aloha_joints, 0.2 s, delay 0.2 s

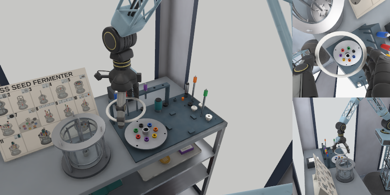R joints -10 36 19 109 -18 39 56, 627 270 205, 0 0 -100, 96 -26 0, 152, tips 0 -90 176, 30 80 178, 0 87 178, -30 80 178. Torso joints 647. Camera 2 285 690, 81 -12 -58, -16 -99 -1
[-0.180, 0.625, 0.338, 1.898, -0.314, 0.673, 0.976, 1.00, 0.000, -0.090, 0.176, 0.030, 0.080, 0.178, 0.000, 0.087, 0.178, -0.030, 0.080, 0.178, 0.647]

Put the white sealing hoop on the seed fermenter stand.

[-0.401, 0.588, 0.246, 1.824, -0.195, 0.755, 1.467, 0.91, 0.000, -0.076, 0.180, 0.030, 0.073, 0.180, 0.000, 0.079, 0.180, -0.030, 0.073, 0.180, 0.647]
